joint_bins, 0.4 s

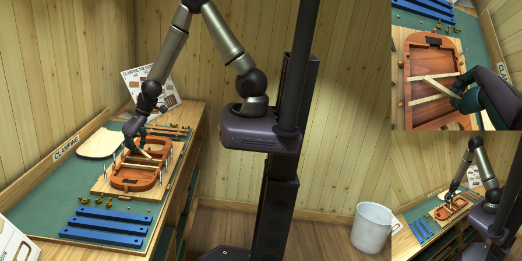R joints 13 40 16 117 48 9 -99, 463 63 100, -10 -19 -98, 64 74 -22, 5, tips 14 36 124, 23 56 125, 6 56 125, -10 43 56, -22 42 51. Torso joints 838. Base. Camera 125 1067 647, 11 -91 -41, -99 -14 5

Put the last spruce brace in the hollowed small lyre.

83 135 120 105 85 161 122 0 127 124 129 128 130 128 128 130 128 128 128 128 128 128 128 128 128 128 128
